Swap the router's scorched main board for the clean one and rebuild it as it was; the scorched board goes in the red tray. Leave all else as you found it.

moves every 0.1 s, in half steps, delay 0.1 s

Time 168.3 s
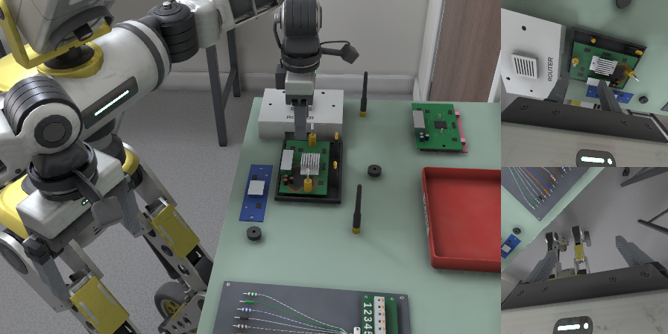C541 R443631361500600500443500418110e382595327 L514660465499600499485499401052e511620536

L523502520
L511506509
L503506503
L500504500
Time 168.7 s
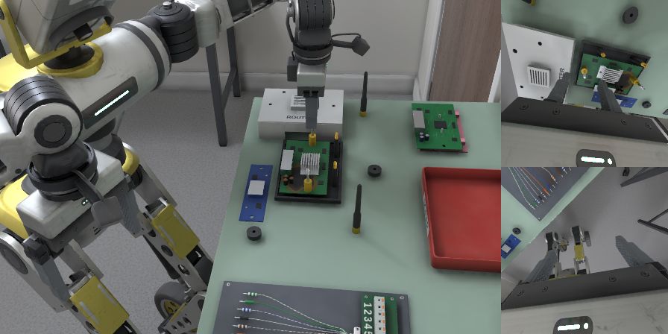C541 R443631361500600500443500418110e382595327 L517661468500600500485500401052e509621538

hold
hold
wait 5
L500522500500500500476
L500542500
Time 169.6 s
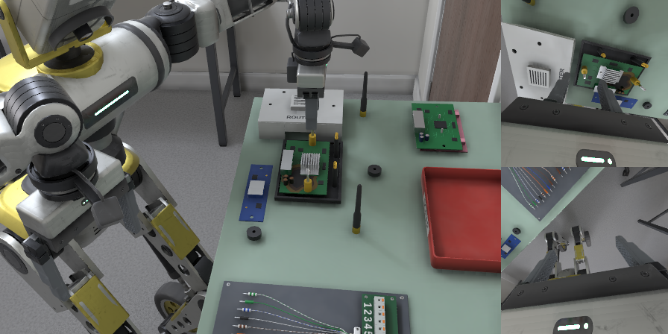C541 R443631361500600500443500418110e382595327 L517661468500600500485500401052e509621538

L500552500
L500550500
L500540500
L500524500
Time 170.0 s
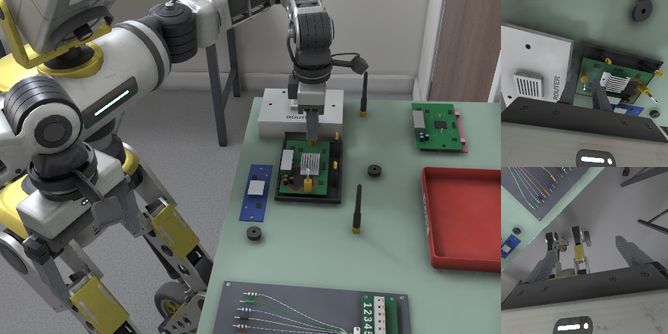C541 R443631361500600500443500418110e382595327 L517673468500600500485500401028e508623539

L500512500
hold
hold
hold
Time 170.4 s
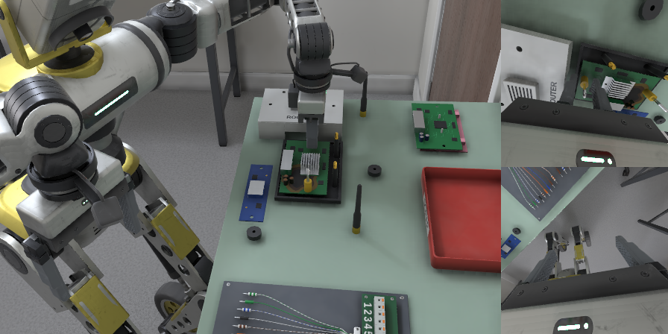C541 R443631361500600500443500418110e382595327 L517675468500600500485500401028e508623539

L500498500500500500481
hold
L500500500
hold
L500492500502500499495
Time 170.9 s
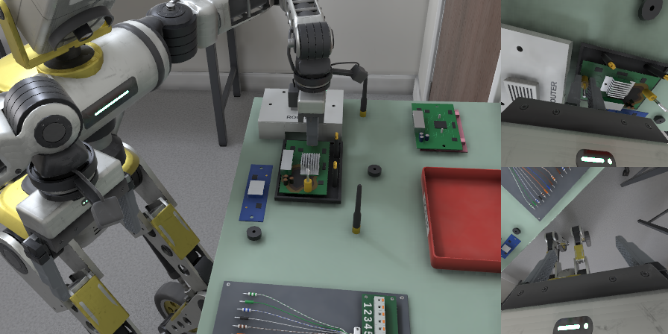C541 R443631361500600500443500418110e382595327 L517675468500600500485500401013e508623539

L500474500
L500458500
L500452500
L500448500
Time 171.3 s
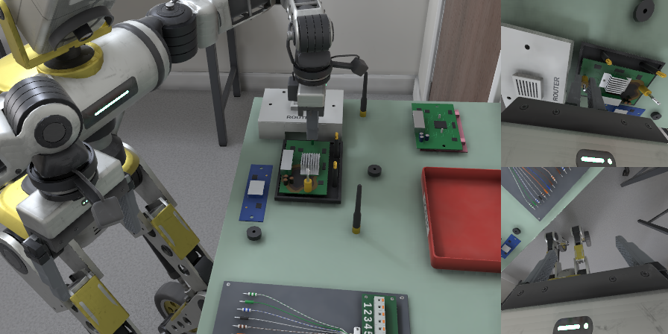C541 R443631361500600500443500418110e382595327 L517668468500600501485501401013e509622538

L500448500
L510452499
L530462497e507488490
L553488497e509490489
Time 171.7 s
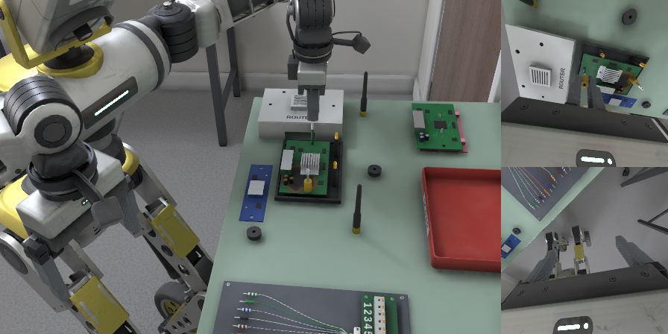C541 R443631361500600500443500418110e382595327 L518659468500600500485500401013e510621537

L574520495
L584544494
L588550493499500498500
L581552493
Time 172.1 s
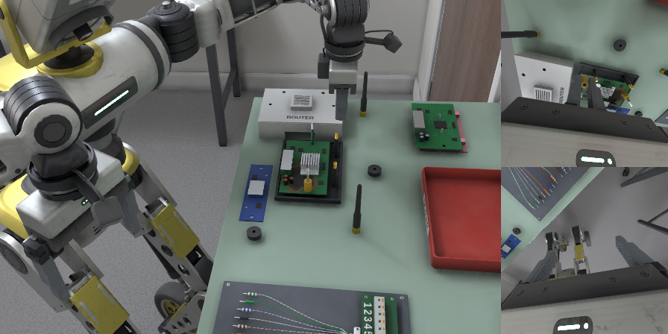C541 R443631361500600500443500418110e382595327 L533661466499600501485501401013e513620534

L569558494
L547558497
L520550498
L504536499
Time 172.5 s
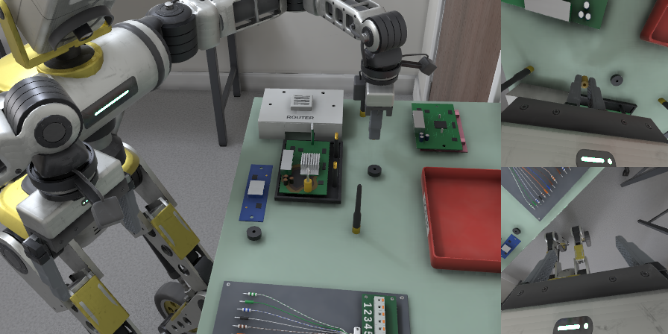C541 R443631361500600500443500418110e382595327 L548673465500600501485500401013e516623529

L500522500
L500514500
L500508500
L500504500
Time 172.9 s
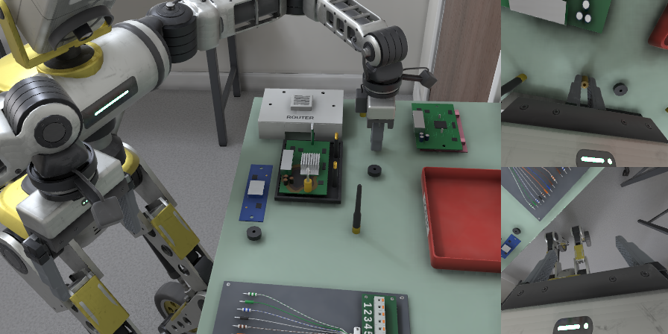C541 R443631361500600500443500418110e382595327 L548679465500600500485500401013e516625529

hold
hold
L500500500500500500515
hold
hold
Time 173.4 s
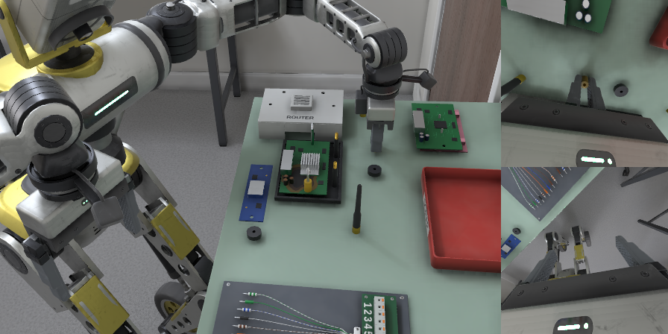C541 R443631361500600500443500418110e382595327 L548679465500600500485500401015e516625529

hold
L500498500
L500480500
L497458497
L481442485
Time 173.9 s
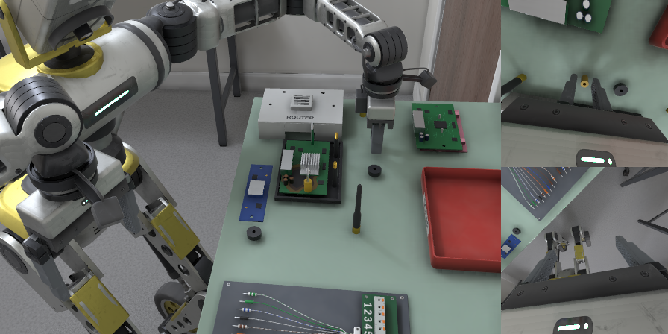C541 R443631361500600500443500418110e382595327 L548678465500600500485500401028e516625529

L461438467
L442452450
Re498500501 L426472438e521486465
L420480434
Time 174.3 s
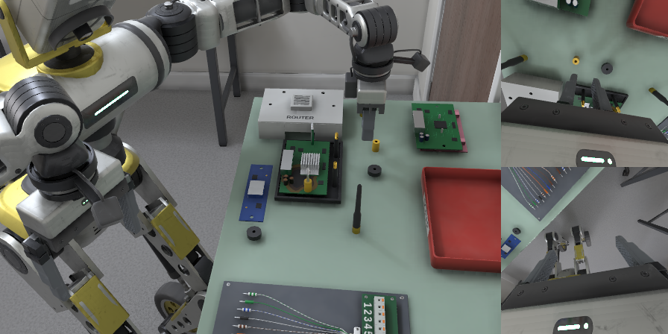C541 R443631361500600500443500418110e382595327 L538665457501600500485500401028e519621524

L422480433
L423482435
L428484438
L442490450
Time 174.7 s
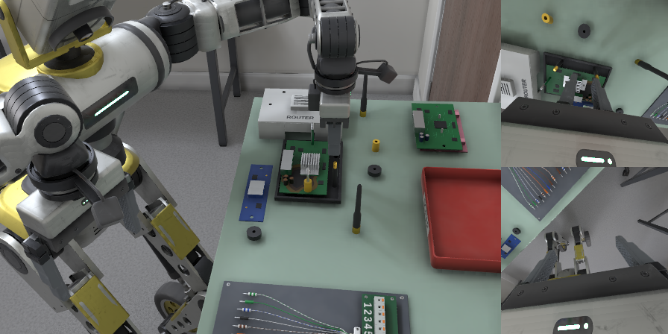C541 R443631361500600500443500418110e382595327 L521661442501600501485501401028e525619511

L458496464
L475502478
L486508489
L495508497
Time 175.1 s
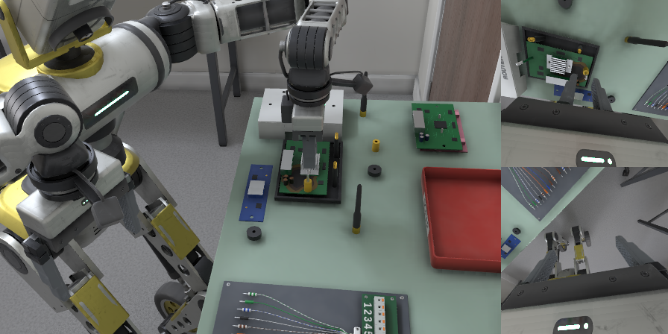C541 R443631361500600500443500418110e382595327 L513660435501600501485501401028e527619504

L500506500
hold
hold
L500500500
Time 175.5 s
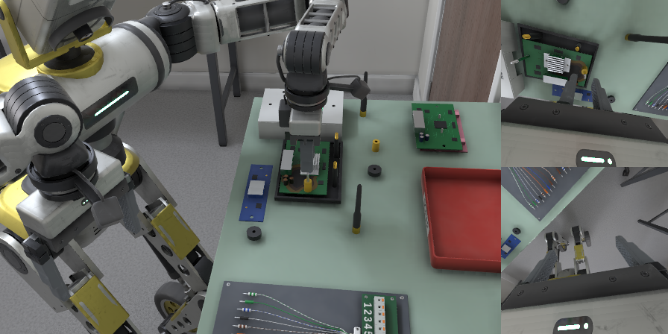C541 R443631361500600500443500418110e382595327 L512661435500600500485500401028e527620504

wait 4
L500520500
L500542500
L500552500
L500550500e499514504
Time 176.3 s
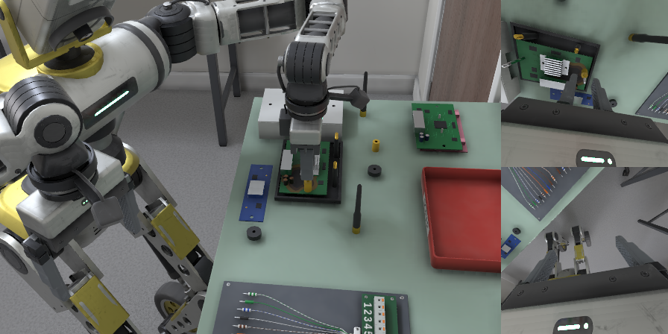C541 R443631361500600500443500418110e382595327 L512667435500600501485501401028e526622505

L500538500
L500524500498500501500
L500512500
hold
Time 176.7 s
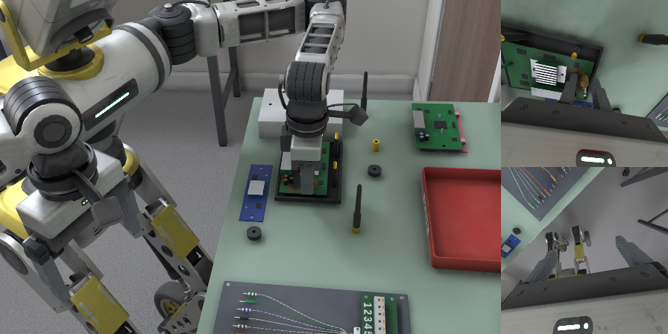C541 R443631361500600500443500418110e382596327 L512675435500600500485500401028e526625506

hold
L500500500500500500481
hold
hold
hold
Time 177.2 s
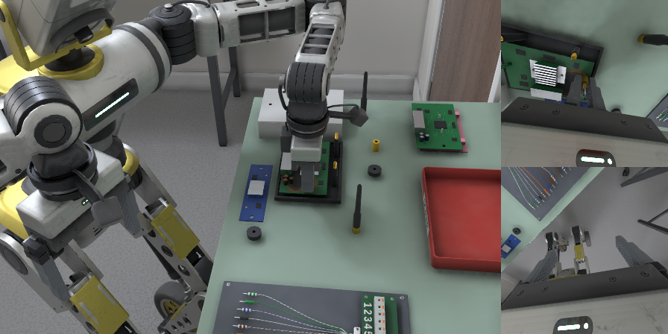C541 R443631361500600500443500418110e382596327 L512675435500600500485500401013e526625506

L500496500
L500480500500500500495
L500462500
L500450500
